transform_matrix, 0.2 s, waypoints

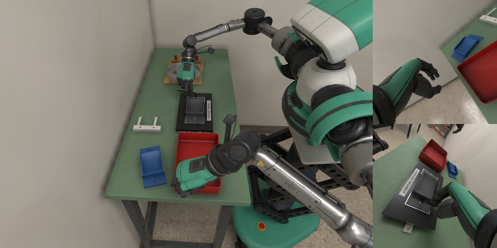R 501 -219 72, -1 3 -100, 10 99 3, 0, tips 15 38 124, 23 54 125, 6 53 125, -10 43 56, -22 41 51. L 464 332 169, 0 1 -100, -100 1 0, 21, tips 15 -29 124, 24 -65 125, 6 -64 125, -10 -40 66, -22 -39 60. Base. Camera 448 622 695, 6 -70 -71, -100 -7 -2
right matrix: -0.995 0.102 -0.009 0.501 0.102 0.994 0.028 -0.219 0.012 0.027 -1.000 0.072; gripper: 0.000; thumb: 0.015 0.038 0.124; index: 0.023 0.054 0.125; middle: 0.006 0.053 0.125; ring: -0.010 0.043 0.056; little: -0.022 0.041 0.051
left matrix: -0.008 -1.000 -0.001 0.464 -1.000 0.008 0.006 0.332 -0.006 0.001 -1.000 0.169; gripper: 0.021; thumb: 0.015 -0.029 0.124; index: 0.024 -0.065 0.125; middle: 0.006 -0.064 0.125; ring: -0.010 -0.040 0.066; little: -0.022 -0.039 0.060
base: 0.000 0.000 0.000

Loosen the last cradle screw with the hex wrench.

right matrix: -0.952 -0.304 -0.025 0.498 -0.304 0.952 0.023 -0.206 0.017 0.029 -0.999 0.073; thumb: 0.015 0.054 0.118; index: 0.021 0.044 0.122; middle: 0.006 0.046 0.121; little: -0.021 0.041 0.052
left matrix: 0.000 -1.000 0.000 0.464 -1.000 0.000 0.000 0.332 0.000 0.000 -1.000 0.169; index: 0.024 -0.064 0.125; middle: 0.006 -0.065 0.125
base: 0.000 0.000 0.001
